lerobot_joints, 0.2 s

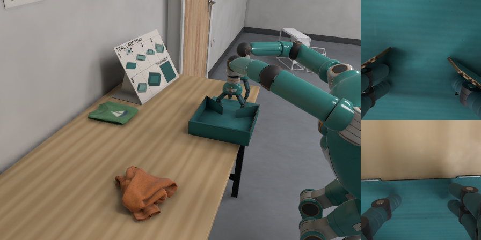R joints 100 82 -59 99 100 -88 -137, 540 -289 834, 2 13 -99, -100 3 -1, 57, tips 0 -33 151, 12 42 152, -12 41 152. L joints 141 10 -106 47 -55 78 58, 549 -148 819, -1 0 -100, 100 -2 -1, 74, tips 0 46 145, 12 -45 146, -12 -45 146. Torso joints 322. Base. Camera 383 1286 1548, 24 -84 -48, -96 -29 3
{"right_j1.pos": 99.9, "right_j2.pos": 82.4, "right_j3.pos": -58.7, "right_j4.pos": 98.8, "right_j5.pos": 100.0, "right_j6.pos": -88.4, "right_j7.pos": -137.0, "right_grip.pos": 46, "right_thumb_x.pos": 0.0, "right_thumb_y.pos": -33.1, "right_thumb_z.pos": 150.7, "right_index_x.pos": 11.5, "right_index_y.pos": 41.5, "right_index_z.pos": 152.0, "right_middle_x.pos": -11.5, "right_middle_y.pos": 41.4, "right_middle_z.pos": 152.1, "left_j1.pos": 140.7, "left_j2.pos": 9.7, "left_j3.pos": -106.4, "left_j4.pos": 47.2, "left_j5.pos": -54.6, "left_j6.pos": 77.8, "left_j7.pos": 58.5, "left_grip.pos": 59, "left_thumb_x.pos": 0.0, "left_thumb_y.pos": 45.8, "left_thumb_z.pos": 145.5, "left_index_x.pos": 11.5, "left_index_y.pos": -45.4, "left_index_z.pos": 146.3, "left_middle_x.pos": -11.5, "left_middle_y.pos": -44.9, "left_middle_z.pos": 146.3, "t1.pos": 322.5, "forward.pos": 0.0, "left.pos": 0.0, "turn_left.pos": 0.0}

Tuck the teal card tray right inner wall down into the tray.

{"right_j1.pos": 99.1, "right_j2.pos": 84.7, "right_j3.pos": -58.2, "right_j4.pos": 103.8, "right_j5.pos": 98.2, "right_j6.pos": -86.4, "right_j7.pos": -135.0, "right_grip.pos": 81, "right_thumb_x.pos": 0.0, "right_thumb_y.pos": -61.3, "right_thumb_z.pos": 145.2, "right_index_x.pos": 11.5, "right_index_y.pos": 60.2, "right_index_z.pos": 146.4, "right_middle_x.pos": -11.5, "right_middle_y.pos": 61.1, "right_middle_z.pos": 146.6, "left_j1.pos": 140.5, "left_j2.pos": 9.7, "left_j3.pos": -106.7, "left_j4.pos": 47.6, "left_j5.pos": -54.9, "left_j6.pos": 77.1, "left_j7.pos": 58.6, "left_grip.pos": 59, "left_thumb_x.pos": 0.0, "left_thumb_y.pos": 46.1, "left_thumb_z.pos": 145.5, "left_index_x.pos": 11.5, "left_index_y.pos": -44.3, "left_index_z.pos": 146.5, "left_middle_x.pos": -11.5, "left_middle_y.pos": -45.3, "left_middle_z.pos": 146.4, "t1.pos": 322.3, "forward.pos": 0.1, "left.pos": 0.0, "turn_left.pos": 0.0}
